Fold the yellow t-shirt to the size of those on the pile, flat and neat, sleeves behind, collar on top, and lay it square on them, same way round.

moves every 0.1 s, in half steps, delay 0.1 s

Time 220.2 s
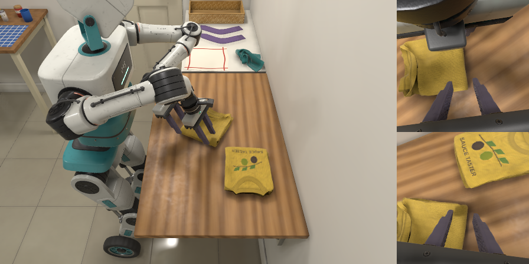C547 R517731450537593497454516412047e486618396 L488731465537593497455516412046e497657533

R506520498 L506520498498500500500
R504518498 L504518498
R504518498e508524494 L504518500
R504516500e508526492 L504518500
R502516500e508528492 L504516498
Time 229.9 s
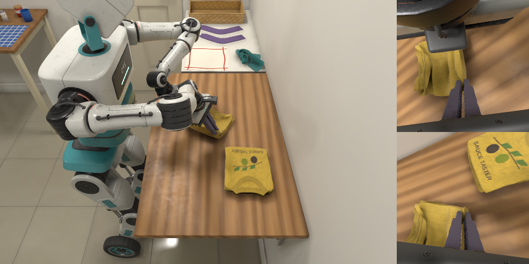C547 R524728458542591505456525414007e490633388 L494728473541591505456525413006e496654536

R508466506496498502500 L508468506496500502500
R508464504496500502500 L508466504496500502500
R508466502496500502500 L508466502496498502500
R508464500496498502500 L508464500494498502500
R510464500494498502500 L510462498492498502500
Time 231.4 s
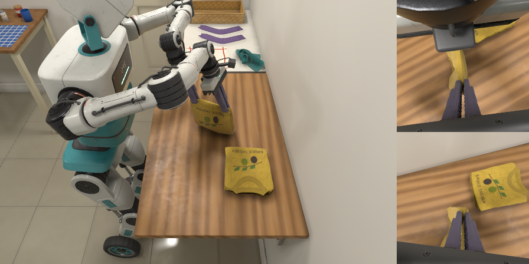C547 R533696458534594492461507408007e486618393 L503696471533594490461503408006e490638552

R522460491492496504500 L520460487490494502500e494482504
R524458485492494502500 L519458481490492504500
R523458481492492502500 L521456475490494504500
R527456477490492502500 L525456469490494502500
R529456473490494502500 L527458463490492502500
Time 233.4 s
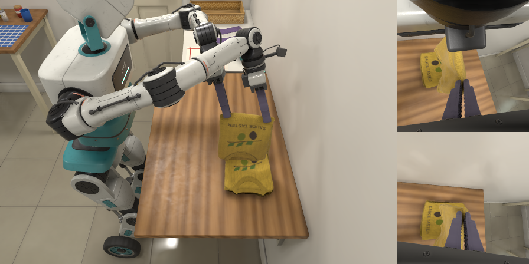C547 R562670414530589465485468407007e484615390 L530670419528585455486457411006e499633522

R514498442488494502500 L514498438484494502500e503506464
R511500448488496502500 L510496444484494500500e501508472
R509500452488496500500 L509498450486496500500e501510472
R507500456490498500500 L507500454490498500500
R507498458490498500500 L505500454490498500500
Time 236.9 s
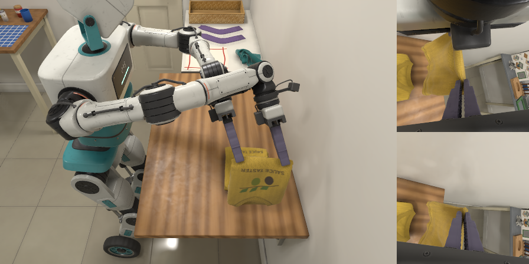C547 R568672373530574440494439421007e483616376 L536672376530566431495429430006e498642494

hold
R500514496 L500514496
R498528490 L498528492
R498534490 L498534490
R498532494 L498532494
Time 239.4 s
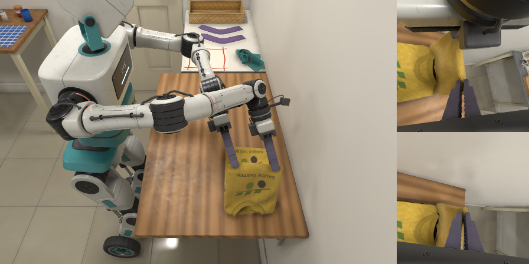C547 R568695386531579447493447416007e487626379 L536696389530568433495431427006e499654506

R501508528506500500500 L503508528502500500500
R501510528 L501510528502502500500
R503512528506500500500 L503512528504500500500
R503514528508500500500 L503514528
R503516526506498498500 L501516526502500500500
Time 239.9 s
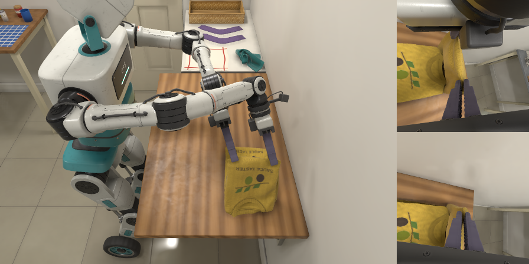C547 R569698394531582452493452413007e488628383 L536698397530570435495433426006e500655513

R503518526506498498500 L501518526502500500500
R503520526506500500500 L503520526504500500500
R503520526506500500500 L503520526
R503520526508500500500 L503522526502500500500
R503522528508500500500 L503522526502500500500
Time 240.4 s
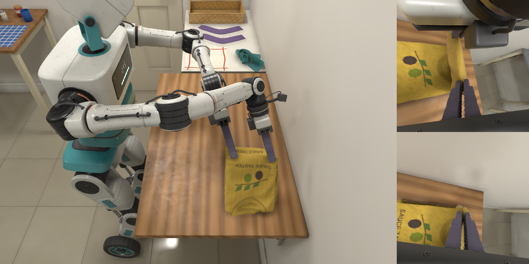C547 R569703401532585457493457410007e489631385 L537704404530572437494435424006e499657519

R503524528506500500500 L501522526504500500500
R503522526506500498500 L503522526
R501522524506500498500 L503524524502500500500e497504520
R501522524508500500500 L501524524502500500500e497502520
R503522524508498500500 L503520524502500500500
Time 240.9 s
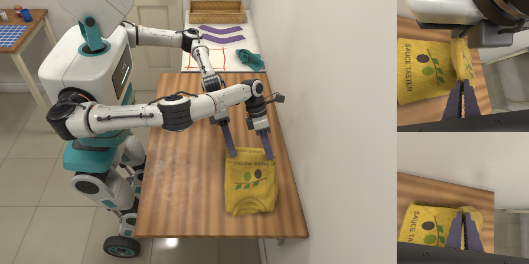C547 R570710408532587462492462408007e490635388 L537710411530573439494437422006e498659525

R503522524506498500500 L503520524504500500500
R503520524506500500500 L501520524
R503518524506500500500 L501520524
R501518522506500498500 L503518522502500500500
R501518522506500498500 L503518522
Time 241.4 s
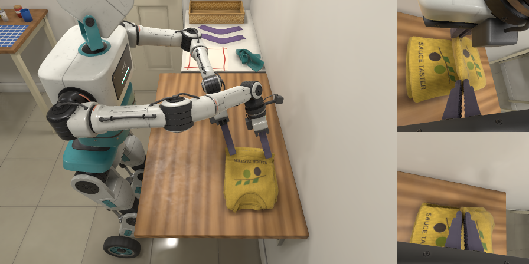C547 R570715415532589467493468406007e491639391 L538716418530574440494439421006e497661530

R503518522506500500500 L501518522502500502500
R503518522506500500500 L501518522
R503518522506500500500 L501518520502500500500
R503516520506500500500 L503518520
R503516522506500500500 L503518522502500500500
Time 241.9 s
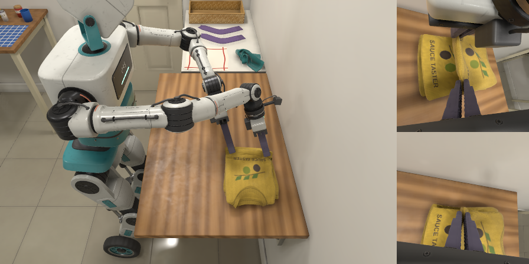C547 R571720421532590472492473404007e491642394 L538721423530575441494440420006e496663534

R503518522506500498500 L501518522502500500500
R501518522506500498500 L501518520502500500500
R503516518506500500500 L503518520502500500500
R503516518506500500500 L503516520502500500500
R501518520506498500500 L501516520502500500500e496498512
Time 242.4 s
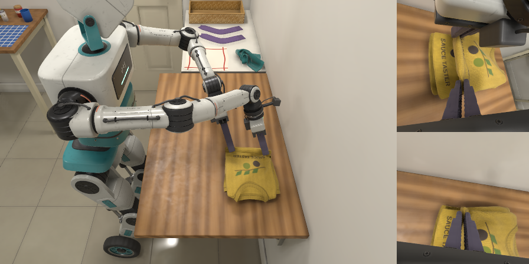C547 R571725426533592477492478403007e491645397 L539725429530576443494441419006e494665538

R503518520506498500500 L501518520502500500500e496498512
R503516518506500500500 L503516518502500500500
R500512512
L500506506
R500508504502500500500
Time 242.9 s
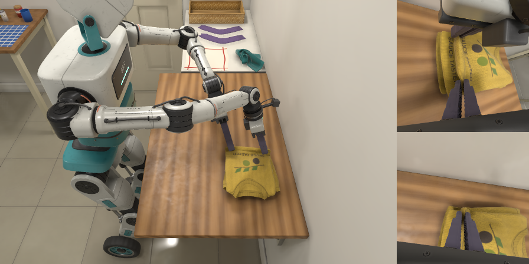C547 R572728430533592480492482402007e491648399 L539728433530576443493442419006e493665541

hold
R498506504
R498500504 L500500502
R500496504498500500500 L500494504498500502500
R500494504496500500500 L502492504496500500500
R500494504 L502494502496500500500
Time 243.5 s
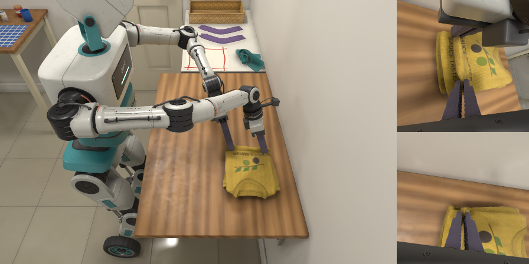C547 R572727430533592480492481402007e491648400 L539728433530576442494441419006e492665542

R500496502498500500500 L500496500496498500500
R500500500498500500500 L500498502496498500500
R500500502 L500498504496500500500
R502500504498500500500 L500498504496500500500
R502500506 L500500506496500500500
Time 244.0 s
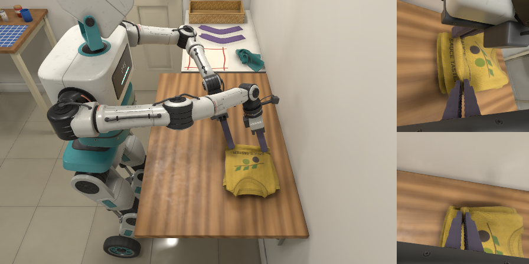C547 R572726431533592477492479403007e491648402 L539727434530574439494438422006e491666544

R500502508498500498500 L500500506494500498500
R500502508498500498500 L500500508
R500502508 L500502508496498500500
R500502508498500500500 L500502508494498500500
R498502510 L500502508
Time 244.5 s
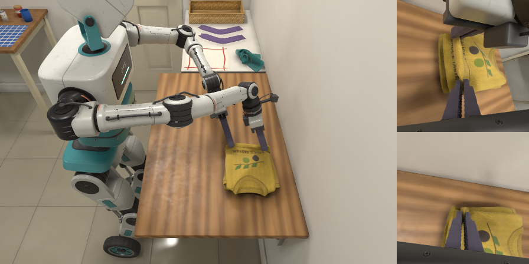C547 R572727433534591476492477403007e491648405 L539727436531571437494435424006e489667547

L500500508498500500500
hold
hold
hold
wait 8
R500500502 L500500504
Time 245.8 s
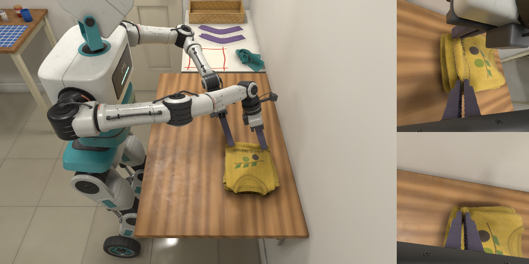C547 R572727434534591475492476403007e490649407 L539727437531569435494433426006e488668549

R502500504 L500500506
L500500508
R500502502498498500503 L500500506500500500503
hold
R500500500500500500511 L500500502500500500510
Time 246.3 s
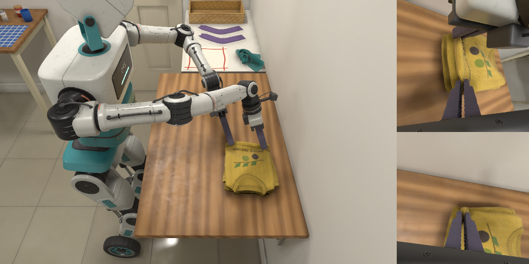C547 R572727435534590475493476403007e490649408 L539727438531569435494433426006e488668550

R500498500
R500498500500500500519 L500498500500500500508
hold
R500498500 L502496498
L500496500
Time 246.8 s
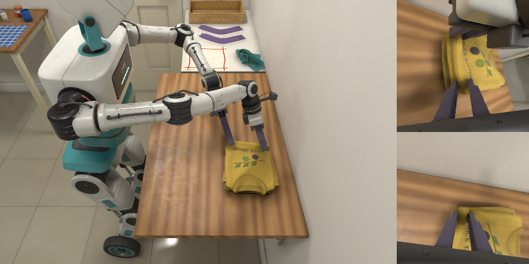C547 R572727435534590475493476403026e490649408 L539727438531569435494433426024e488668550

R500496500502500500500 L500496500
R500496500506500498500 L500496502504500500500
R500496502508500498503 L500496502508500500503
R500494502510500500500 L500494504508500500500
R498492506512500500500 L500492506508500500504
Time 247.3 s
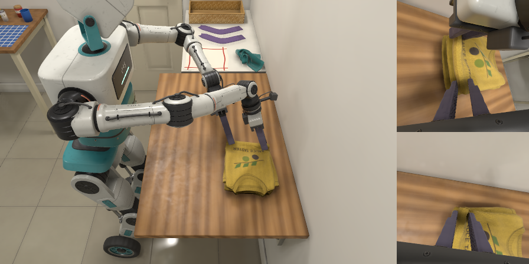C547 R572725435535591479493480402026e491648404 L539725439531572438494436424024e489666549

R498490506510500500500 L498490508510502500500
R498488508510500500504 L496488508510502500500
R498486510510500500500 L496488510510500502500
R498484510512500500500 L498486512508500502500
R496482512512500500500 L496484514508500500500
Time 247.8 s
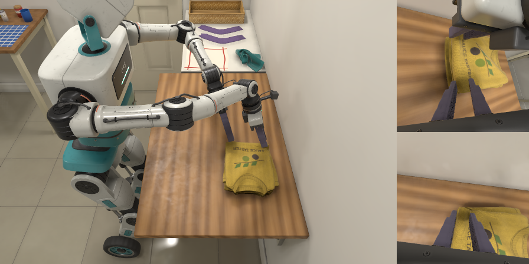C547 R571722437536593488493490401030e491645398 L539722441531577444494443418028e490662549

R496482514510500500500 L497482518510500500500e504474502
R496480516510500500500 L499480518510500500500
R496480514510500498500 L497480518508500500500
R498488508 L498488512
R500496504502500500500 L500496504502500500500
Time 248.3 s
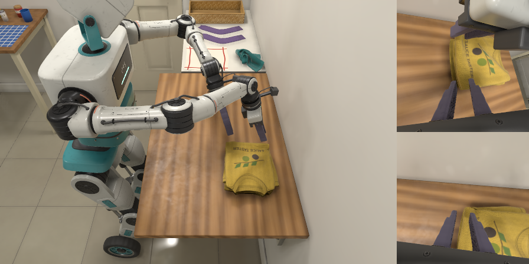C547 R570717441537593497492500400030e491642393 L538717446531581450494449414028e491657550

R500500502
hold
hold
hold
R509500474500500500503e500492488 L507500476
R521500447 L515500452500500500497
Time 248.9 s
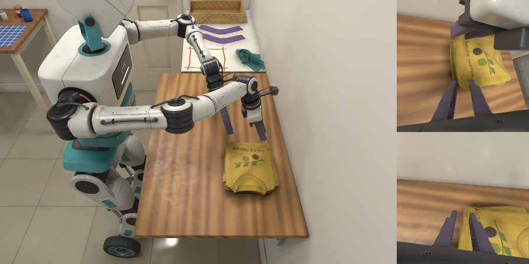C547 R570717441536593497492500400030e491641392 L538717446531581451494450414028e491656550

R524500435 L516500442
R520504439500500500505 L516500444502500500500
R520502443500500498500 L515500448
R520500445 L513498450500500500497e515498450
R521500447 L513500454e513494452
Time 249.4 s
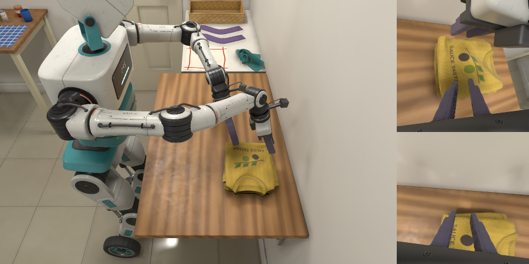C547 R576717424537593498492500400035e491641384 L542717430530582451494451413022e496657535

R519502451500500498504 L515500456500500498500
R517502454 L513500458502500498500
R517502456 L511500460502500498496
R515502462 L511500464
R513502466498500498503 L511500468500500500500
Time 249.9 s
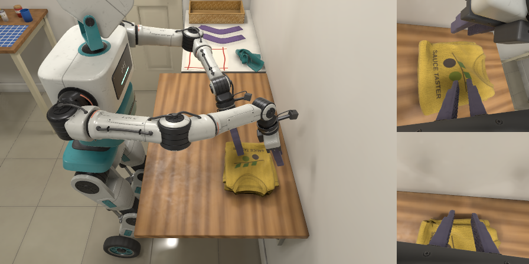C547 R581718411538593498492501400039e490643379 L546717418531582452493452413018e499656522

R511502468 L509500472
R511502472 L507500476500500500496
R509502478 L505502480
R508504484500500498503 L504502484
R504504488 L504502488502500500500
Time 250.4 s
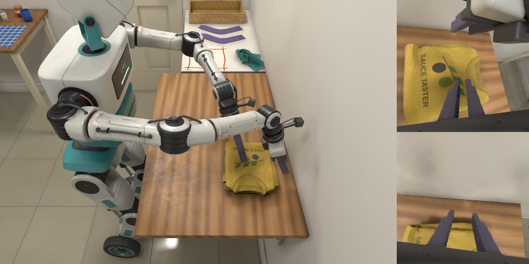C547 R584718404539592497492500400045e490644377 L548718411530583453493452412014e499657514

R502504492 L502502492
R502506496
R500508500 L500504500500500498497
R500510502 L500506500
R500512500 L500510500
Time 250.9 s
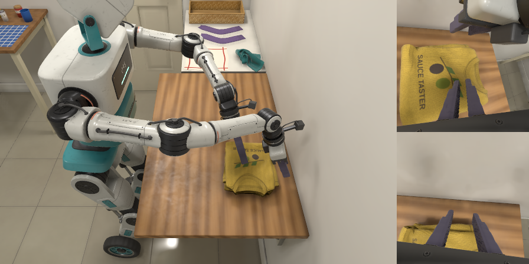C547 R585720402539592497492500400045e489645377 L548718410531583453493453412014e499657511

R500516500 L500512500
R500518500 L500514500
R500520500 L500514500
R500522500 L500514500
R500524500 L500516500
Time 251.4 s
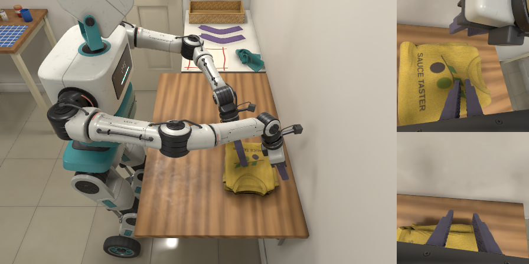C547 R585725402539592497492500400045e490648377 L548722410531583453493453412011e499659511

R500524500 L500518500
R500524500 L500518500e500502498
R500522500 L500516500
R502514500 L500510500
hold
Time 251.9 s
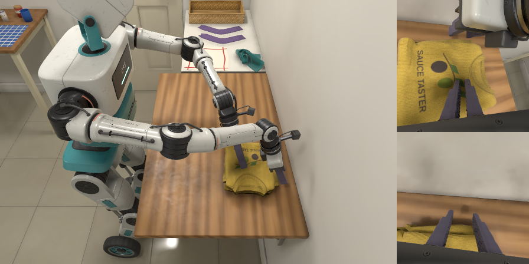C547 R585731402539592497492500400045e490652378 L548726410531583453493453412011e499661510

hold
hold
hold
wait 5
R498506502
R498510502
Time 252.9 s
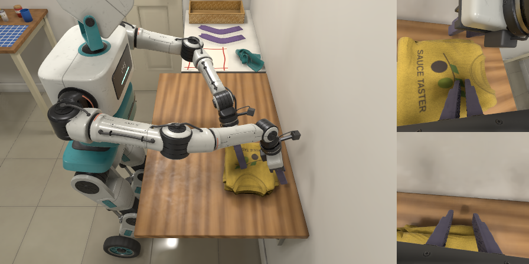C547 R585731402539592497492500400045e490652379 L548726410531583453493453412011e499661510

R496512500
R496508502
R496504500
R496502500
R496500500
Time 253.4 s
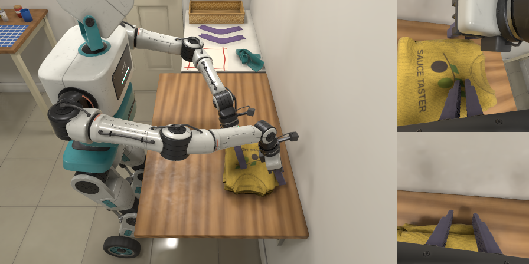C547 R584733403539592497492500400045e490653378 L548726410531583453493453412011e499661510

R494498500
R494498500
R494500500
R494500500
R494500500
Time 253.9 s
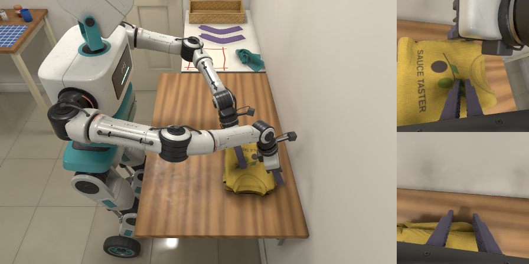C547 R583733403539592497492500400045e489652376 L548726410531583453493453412011e499661510

R494500502
R492498500
R492498500
R492498500
R492498502
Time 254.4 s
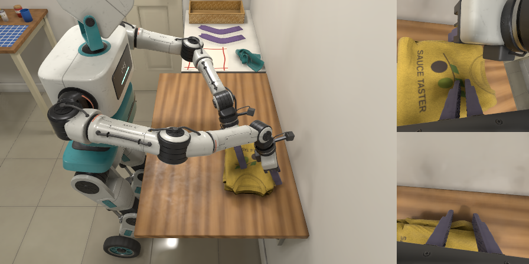C547 R581733403540592497492500400045e489651374 L548726410531583453493453412011e499661510

R492498500
R494500500
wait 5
R498502500
hold
hold
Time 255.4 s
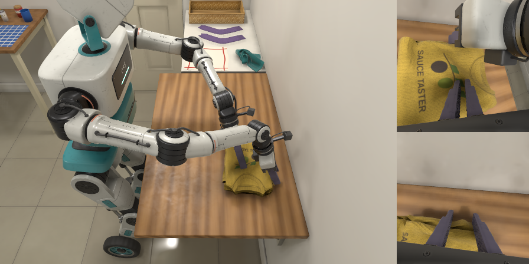C547 R579733403540592497493500400045e488650372 L548726410531583453493453412011e499661510

hold
R506500500
R512500500
R514500500
R514498500
R514496500
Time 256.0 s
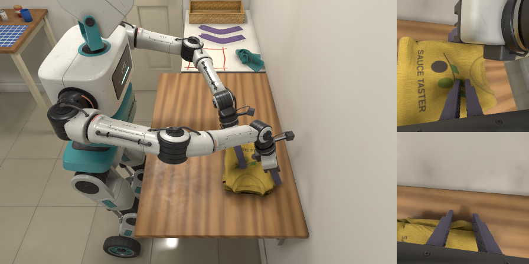C547 R581733403539592497492500400045e489651374 L548726410531583453493453412011e499661510

R512494498 L500500500500500500503
R508496500 L500498500
R504496500500500500506 L500494500500500500505
R502494500 L500488500
R502490500500500500512 L500482500500500500503
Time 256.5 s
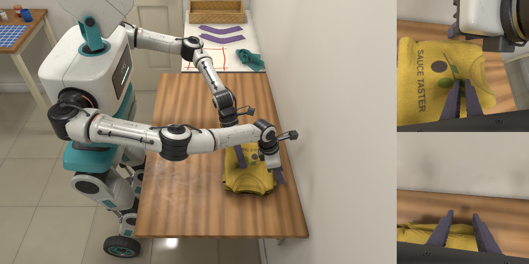C547 R583732403539592497492500400045e489652377 L548726410531583453493453412015e499660511

R500486500 L500476500
R498482500500500498505 L500474500
R496478500 L502474500
R494476500500500500506 L500476500500500500516
R494472502 L498476502
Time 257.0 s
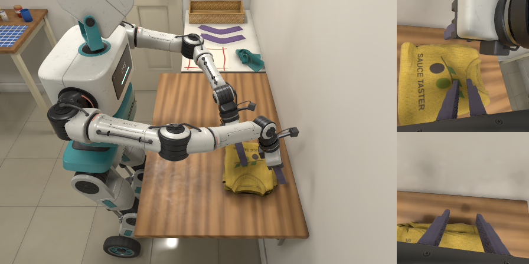C547 R583727403540592497492500400062e489649375 L548719410531583453493453412018e499658511

R494468502500500500505 L498476504500500500514
R492466502 L494478506
R490464502500500502506 L490478510500500500514
R488460502 L490476514
R488456502500500500506 L488476514500500500514
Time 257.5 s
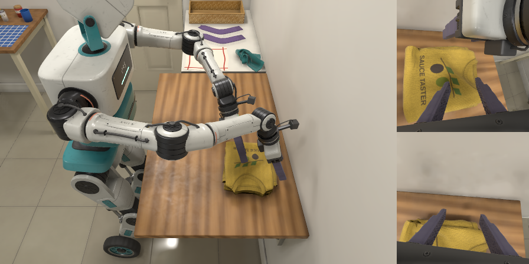C547 R581719403539592497493500400079e488643372 L547713412531583453493453412062e500655514

R486456502 L484474516e501478524
R484454502500500500505 L483474519500500502514
R482450503 L483474523
R482454505 L483476521
R488472502 L490486512
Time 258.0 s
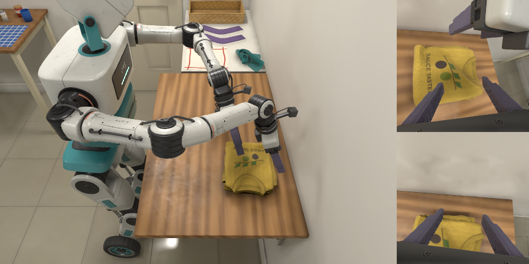C547 R577706404540592497492500400090e486636367 L543706417531583453493453412090e500650520

hold
L500500500
hold
R498498498500500500504 L498500504500500500503
R488488488500500502500 L493496522502500500500
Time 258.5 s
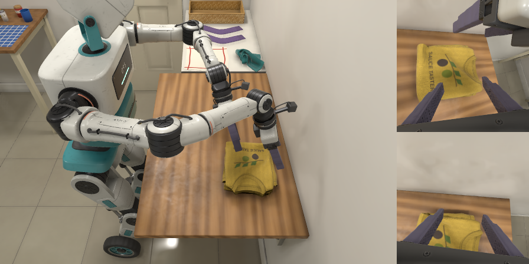C547 R575702404540592497492500400090e485634366 L541704418531583453493453412090e500649522

R475476477500500504508 L485490542506502502506
R469472473e481476467 L479486551508502504500
R469472473502500502508e479478465 L477488551508502504503
R467476475502500504500e479482467 L479488551508502504500
R465480475500500506503 L481488551506500504504
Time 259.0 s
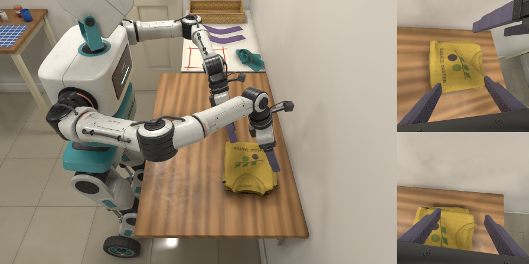C547 R569696399538592497492500400101e481629359 L537701429529586457493457410099e498646530

R463482475 L479488551506500504500
R463486477500500504503 L479488553508502504503
R463488479500500506500 L479486551508502504500
R461490479500500506503 L481488551508502504503
R459492481500500506500 L481490553508502504500e485482534
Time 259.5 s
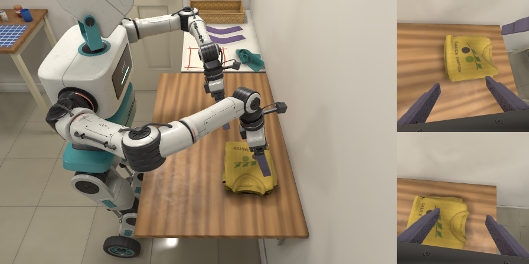C547 R559692392534594498493500400107e475626350 L531698443526589462493463407106e495643541

R457492481500500506503 L481488551508500504503
R457492481500500506500 L479488551508500504500
R457494481500500508503 L479488551508502504503
R456494483500500508500 L481488553508502504500
R454494483500500506503 L481488553506502504503
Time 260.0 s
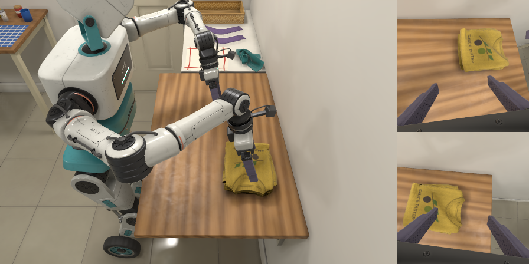C547 R548689387529596498493500400116e468625343 L526694457523592469493469405115e491640550

R452494483500500506500 L479488551506502504500
R452494483500500506503 L479488551508500504504
R452496485502500506500e469494477 L479488551508500504500
R450498485502502508503 L481486551508502504503
R448496487500502508500 L481488553508502504500
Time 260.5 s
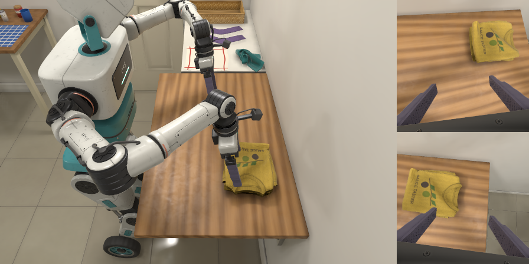C547 R534688382524597499493500400122e460624335 L520691471520595474493475403122e485638560

R446498490500500506500 L479488551508502504503
R444498490500498506500 L479488551508500504500e473488531
R448500489500500506500 L481488549508500502500
R468500493 L489494530504500502500
hold
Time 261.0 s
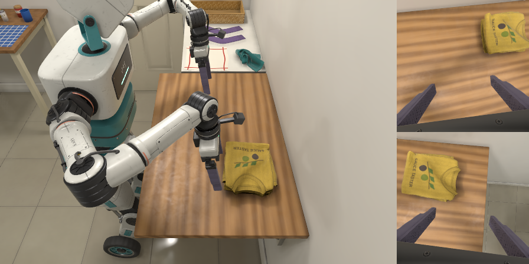C547 R519687379519598499492500400125e451625329 L515687486517597481493482402128e477636568

R502500500500500502500
hold
hold
hold
hold
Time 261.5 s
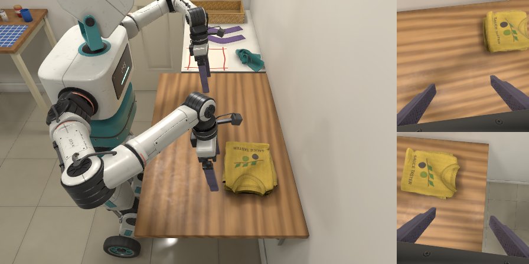C547 R518687379518598499492500400125e451625329 L514687487516597481493482402128e477636568

hold
hold
hold
hold
hold
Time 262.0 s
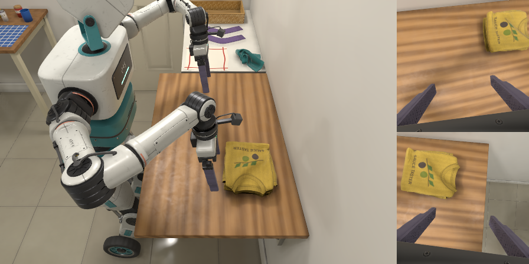C547 R518687379518598499492500400125e451625329 L514687487516597481493482402128e477636568

hold
hold
hold
hold
hold
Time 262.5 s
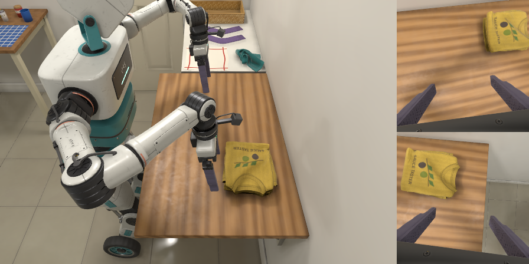C547 R518687379518598499492500400125e451625329 L514687487516597481493482402128e477636568

done
